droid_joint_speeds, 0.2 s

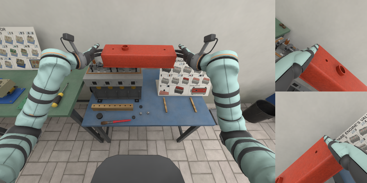R joints 35 29 -2 123 68 -88 136, 530 -133 1157, 37 92 -15, 83 -40 -39, 25, tips 47 87 62, 22 121 81, 4 130 85. L joints 36 39 -8 121 69 -77 136, 535 133 1155, 33 -93 -16, -84 -37 39, 25, tips 46 -87 63, 23 -120 82, 4 -129 85. Torso joints 290. Base. Head 0 47. Camera 115 1 1413, 63 0 -78, 1 -100 0

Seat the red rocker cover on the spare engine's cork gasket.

[0.00, 0.00, 0.00, 0.00, 0.00, 0.00, 0.00, 0.87, 0.000, 0.000, 0.000, 0.000, 0.000, 0.000, 0.000, 0.000, 0.000, 0.00, 0.00, 0.00, 0.00, 0.00, 0.00, 0.00, 0.87, 0.000, 0.000, 0.000, 0.000, 0.000, 0.000, -0.003, -0.005, 0.002, 0.000, 0.023, 0.036, -0.01, 0.00, 0.00]
